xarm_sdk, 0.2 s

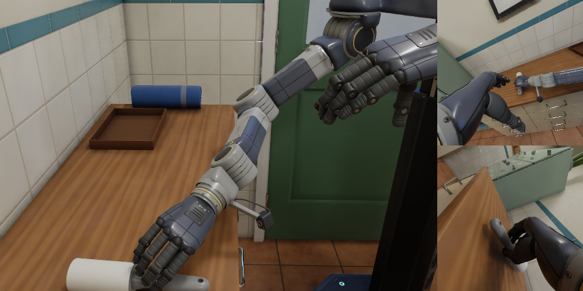R 771 -109 30, 65 -20 -73, 68 57 45, 17, tips 16 32 124, 22 64 125, 4 62 125, -12 59 122, -28 61 110. L 542 72 300, 5 -33 -94, -82 53 -23, 96, tips 15 12 123, 21 -106 124, 4 -106 125, -13 -107 122, -28 -104 102. Camera 1016 293 487, -62 -65 -44, -73 69 0
right.set_servo_cartesian([770.6, -108.5, 29.5, 148.2, 30.6, 112.3])
right.set_gripper_position(147)
right.move_thumb(16.1, 31.7, 124.0)
right.move_index(22.0, 64.2, 125.0)
right.move_middle(4.5, 62.5, 124.7)
right.move_ring(-12.3, 58.8, 121.5)
right.move_little(-27.6, 61.1, 109.6)
left.set_servo_cartesian([541.8, 72.5, 300.2, -166.0, -14.0, -126.5])
left.set_gripper_position(850)
left.move_thumb(15.0, 11.9, 123.1)
left.move_index(21.1, -105.6, 124.2)
left.move_middle(4.0, -106.2, 125.3)
left.move_ring(-12.6, -106.9, 121.5)
left.move_little(-28.1, -104.4, 102.2)

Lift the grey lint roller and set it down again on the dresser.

right.set_servo_cartesian([770.7, -108.8, 29.5, 148.3, 30.5, 112.3])
right.set_gripper_position(28)
right.move_thumb(15.1, 31.7, 124.0)
right.move_index(22.0, 63.2, 125.0)
right.move_middle(4.5, 61.5, 124.7)
right.move_ring(-12.3, 58.7, 121.5)
right.move_little(-27.6, 61.1, 109.7)
left.set_servo_cartesian([541.9, 72.1, 300.3, -166.0, -14.0, -126.5])
